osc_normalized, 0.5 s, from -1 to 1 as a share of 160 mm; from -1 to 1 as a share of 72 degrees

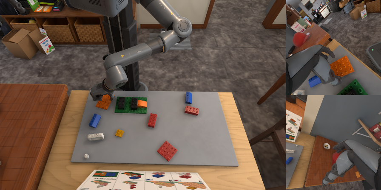R 526 43 476, 0 0 -100, 100 0 0, 96, tips 17 -13 122, 29 106 123, 6 107 125, -18 107 121. L 433 229 47, 1 0 -100, -28 96 0, 46, tips 17 -3 122, 27 -89 124, 6 -44 74, -13 -40 67. Base. Camera 768 633 743, -51 -27 -81, -45 89 -2

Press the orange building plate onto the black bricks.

[0.000, 0.000, 0.000, 0.000, 0.000, 0.000, -1.00, 0.000, 0.000, 0.000, 0.000, 0.000, 0.000, 0.000, 0.000, 0.000, 0.000, 0.000, 0.000, 0.001, 0.003, -0.146, 0.000, 0.000, 0.000, 0.02, 0.000, 0.000, 0.000, 0.000, 0.000, 0.000, 0.000, 0.000, 0.000, 0.000, 0.000, 0.000, 0.000, 0.000, 0.000]
